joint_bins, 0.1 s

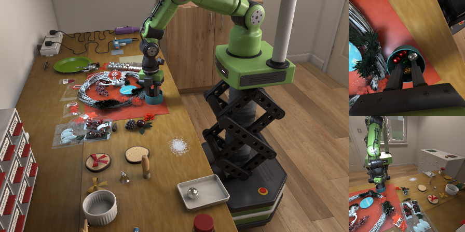R joints -15 61 -22 103 -21 18 -53, 427 25 25, 0 0 -100, -90 44 0, 25. Torso joints 217. Camera 545 1177 708, -15 -81 -56, -98 19 -2

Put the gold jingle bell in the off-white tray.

128 128 128 128 128 128 128 59 128
